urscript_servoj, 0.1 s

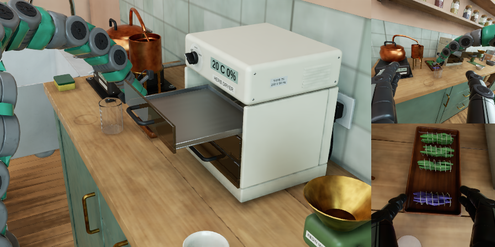R joints 12 8 -29 21 39 14 116, 713 -136 43, 45 -25 -86, -39 -92 7, 104, tips 0 -61 146, 12 60 147, -12 60 147. L joints 42 5 28 28 28 25 -21, 488 321 271, 55 -83 -7, -83 -56 10, 126, tips 0 75 145, 12 -74 147, -12 -74 147. Camera -279 -948 650, 74 51 -44, 57 -82 -1
servoj([0.2086, 0.1329, -0.5123, 0.3642, 0.6867, 0.2503, 2.0165]) # right
rq_move(45) # right
set_thumb([0.000, -0.061, 0.146]) # right
set_index([0.012, 0.060, 0.147]) # right
set_middle([-0.012, 0.060, 0.147]) # right
servoj([0.7343, 0.0852, 0.4920, 0.4963, 0.4918, 0.4431, -0.3636]) # left
rq_move(0) # left
set_thumb([0.000, 0.075, 0.145]) # left
set_index([0.012, -0.074, 0.147]) # left
set_middle([-0.012, -0.074, 0.147]) # left

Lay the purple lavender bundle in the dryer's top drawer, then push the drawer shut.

servoj([0.2067, 0.1343, -0.5132, 0.3653, 0.6881, 0.2482, 2.0165]) # right
rq_move(77) # right
set_thumb([0.000, -0.052, 0.146]) # right
set_index([0.012, 0.053, 0.147]) # right
set_middle([-0.012, 0.053, 0.147]) # right
